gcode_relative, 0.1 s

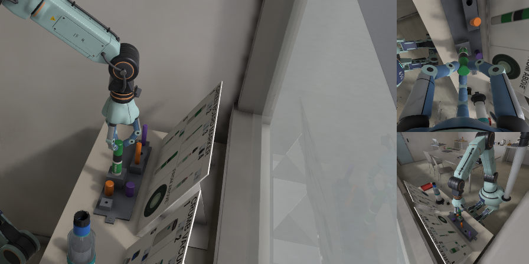R 397 235 159, -1 0 -100, 93 -37 -1, 18, tips 0 -16 145, 15 9 145, -16 9 146. Camera 997 -640 1036, -31 73 -61, 86 49 15

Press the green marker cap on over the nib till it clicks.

G91 G1 X0.0 Y-0.1 Z1.4 A0.0 B0.0 C0.0 S3.3
